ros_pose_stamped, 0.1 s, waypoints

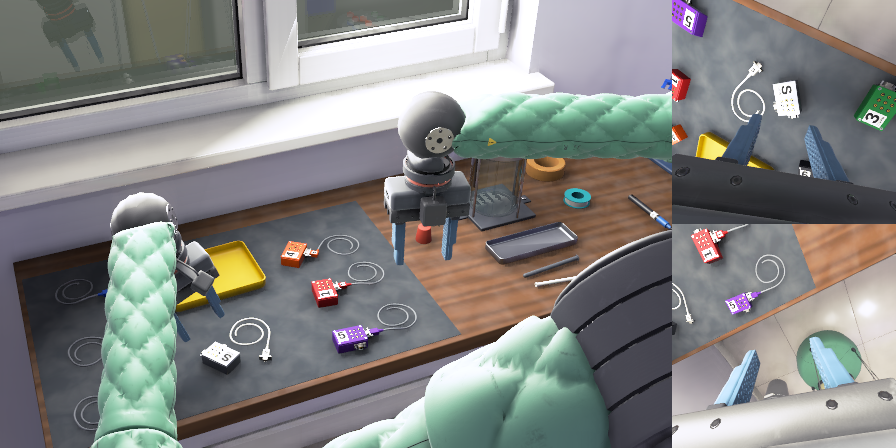R 680 161 210, 0 0 -100, -12 -99 0, 60. L 768 482 84, 5 -28 -96, -30 91 -29, 52. Camera -219 558 951, 78 -23 -58, -28 -96 0
right_pose: {position: {x: 0.6799, y: 0.1606, z: 0.2098}, orientation: {x: 0.998, y: -0.062, z: -0.001, w: 0.002}}
right_gripper: {position: 0.0601}
left_pose: {position: {x: 0.7685, y: 0.4821, z: 0.0838}, orientation: {x: -0.153, y: 0.977, z: -0.146, w: 0.005}}
left_gripper: {position: 0.0524}

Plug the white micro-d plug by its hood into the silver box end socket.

right_pose: {position: {x: 0.6801, y: 0.1604, z: 0.2097}, orientation: {x: 0.998, y: -0.062, z: -0.001, w: 0.002}}
left_pose: {position: {x: 0.7612, y: 0.4715, z: 0.0781}, orientation: {x: -0.223, y: 0.970, z: -0.099, w: 0.005}}
